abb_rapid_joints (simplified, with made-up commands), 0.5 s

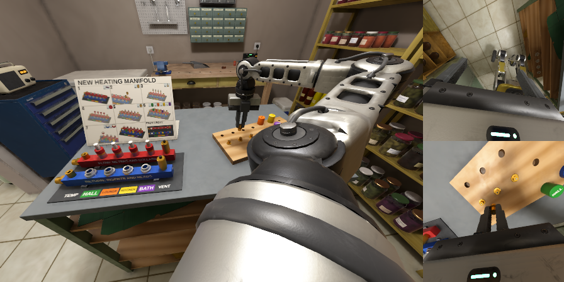R joints 71 118 -74 105 -82 87 50, 212 -575 120, 0 -1 -100, -88 -47 0, 12. L joints -7 128 38 116 136 -95 43, 305 264 318, 0 0 -100, 0 -100 0, 110. Torso joints 383. Base. Head -62 38. Camera 81 -76 428, 37 -69 -62, -88 -47 0
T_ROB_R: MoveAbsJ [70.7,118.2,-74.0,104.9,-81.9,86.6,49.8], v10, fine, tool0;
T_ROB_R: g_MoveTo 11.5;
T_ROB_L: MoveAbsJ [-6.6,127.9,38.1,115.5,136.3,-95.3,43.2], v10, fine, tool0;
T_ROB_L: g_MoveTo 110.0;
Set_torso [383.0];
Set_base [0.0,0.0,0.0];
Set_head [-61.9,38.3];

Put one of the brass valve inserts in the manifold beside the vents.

T_ROB_R: MoveAbsJ [70.3,104.5,-66.4,116.3,-83.7,91.9,75.0], v300, fine, tool0;
T_ROB_R: g_MoveTo 7.7;
